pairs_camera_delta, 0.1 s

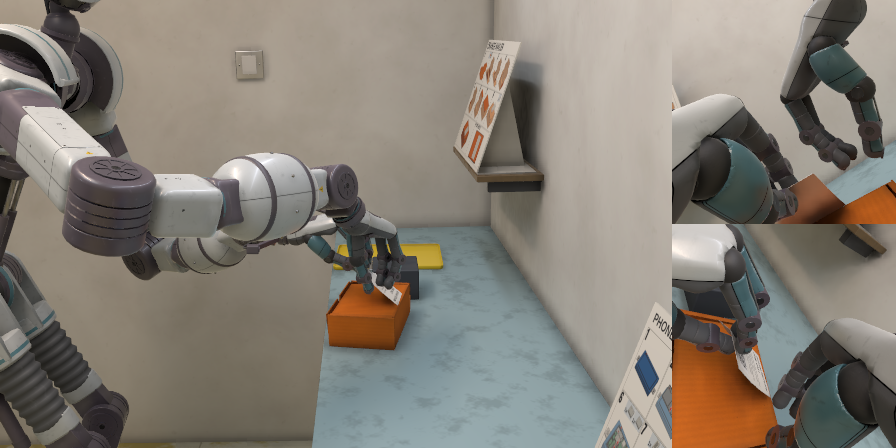R 80 114 1553, 10 96 27, 74 -25 62, 19, tips 22 38 153, 30 78 155, 6 77 154. L 52 83 1645, 72 69 3, -67 68 31, 0, tips 22 -50 152, 30 -66 154, 6 -65 154. Base. Camera 1388, -3 -97 -24

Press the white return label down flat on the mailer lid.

R: position x=+0 y=+0 z=+0 grip=-1 thumb thumb_x=+0 thumb_y=+0 thumb_z=+0 index index_x=+0 index_y=+0 index_z=-1 middle middle_x=+0 middle_y=+0 middle_z=+0 | L: position x=-14 y=+25 z=+10 rotation rx=+0.1 ry=+0.0 rz=+0.0 thumb thumb_x=+1 thumb_y=-11 thumb_z=-4 index index_x=+0 index_y=+6 index_z=-3 middle middle_x=+0 middle_y=+5 middle_z=-2 | base forward=+0 left=+0 turn_left=+0.0
